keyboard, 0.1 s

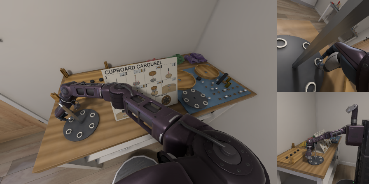R -393 494 234, -1 100 0, -83 -1 -56, 8, tips 13 24 105, 13 52 106, 6 38 52, -8 36 47, -19 35 43. Base. Head -26 49. Camera 528, 0 75 66, 100 0 0

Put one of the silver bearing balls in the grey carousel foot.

> f1 z4 thumb 0 -2 0 index 0 3 0
